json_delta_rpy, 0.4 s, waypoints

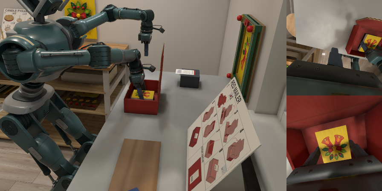R 475 106 826, 25 2 -97, 5 -100 0, 89. L 453 326 972, 0 -1 -100, 4 -100 1, 0. Base. Camera 667 -1045 1408, -14 88 -45, 99 17 2

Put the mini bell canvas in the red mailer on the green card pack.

{"right": {"position": {"x": 0.3, "y": -0.8, "z": -11.0}, "rotation": {"roll": 0.5, "pitch": 0.1, "yaw": -0.1}, "grip": 0.95}, "left": {"position": {"x": -0.1, "y": 0.0, "z": 0.0}}, "base": {"forward": 0.0, "left": -0.1, "turn_left": 0.0}}
